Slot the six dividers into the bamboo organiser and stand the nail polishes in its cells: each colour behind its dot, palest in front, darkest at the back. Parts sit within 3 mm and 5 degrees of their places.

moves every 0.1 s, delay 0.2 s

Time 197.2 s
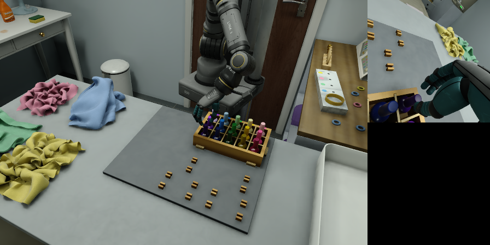C539 R521634421500600500404500473020t513523605i520556606m505556606e529547496

R499514500t500506499i500494499m500494499
Rt500501500i500494500m500496500
R499504501t500506498i500499499m500498499
Rt501512496i499498499m500497498
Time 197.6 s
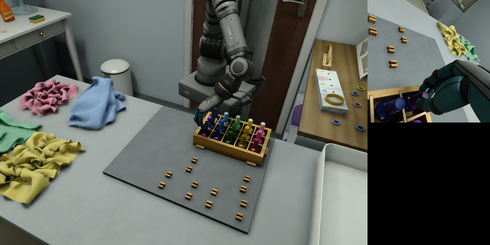C539 R521639421500600500404500473009t513528605i520550605m505550605e528548494

Rt501516494i499496498m500495497
hold
Ri499494498
R499500500t501512496
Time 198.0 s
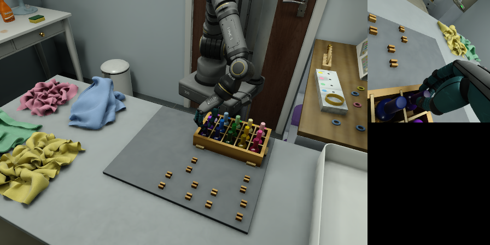C539 R521639421500600499404500473007t513530604i520550605m505551605e528548493

R499498500m500493497
R498498502
R498499503
R499501503
R499502501
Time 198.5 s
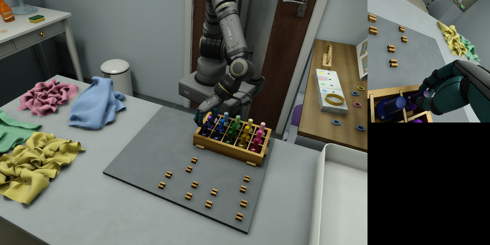C539 R521639421500600500404500473007t513530604i520550605m505551605e528548494

hold
hold
R499502501t500510497i499495498m500495498
Rt500503499i500498499m500498499
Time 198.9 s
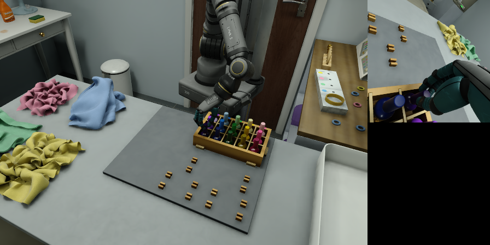C539 R521639422500600499404500473007t513530604i520550605m505551605e528548494

Rt500499500i500501500m500501500
Rt500499500i500502500m500502500
R499495500t500499500i500503500m500502500
R499486501t500498500i500503500m500503500
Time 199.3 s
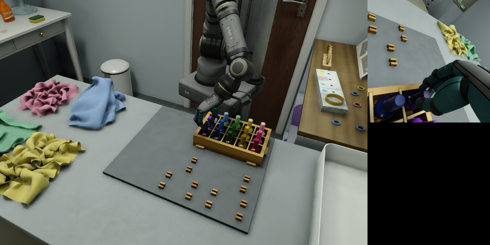C539 R521639422500600499404500473010t513528605i521550605m505551605e528548494

R500472503t500494500i500506500m500506500
R502461507t500493500i499506500m500506500
R504454510m500504500
R505454513
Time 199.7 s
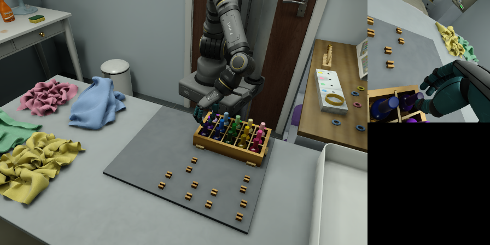C539 R521634422500600499404500473018t513525605i521555605m506556605e529547497

R505460512501500500500
R504469510
R502481506
hold
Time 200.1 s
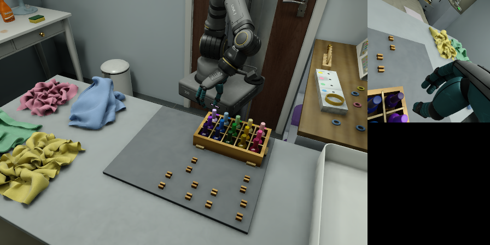C539 R523619426500600499404500473025t513521605i520558605m506559605e533544508

hold
hold
hold
hold
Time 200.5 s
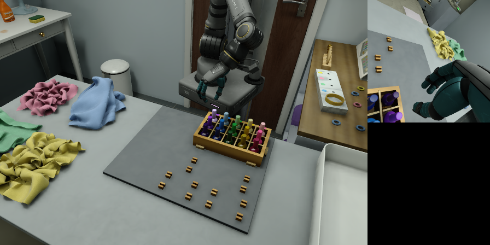C539 R524615427500600500404500473025t513521605i520558605m506559605e534544511

hold
hold
hold
hold
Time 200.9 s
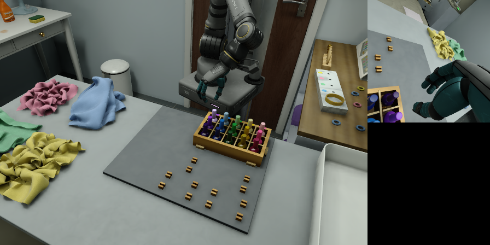C539 R524615427500600500404500473025t513521605i520558605m506559605e534544511

hold
hold
hold
hold
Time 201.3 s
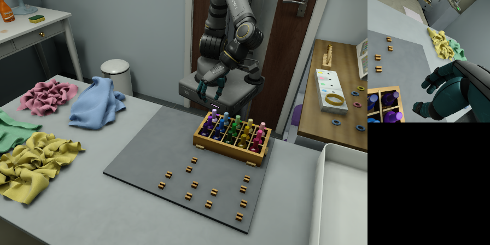C539 R524615427500600500404500473025t513521605i520558605m506559605e534544511

done
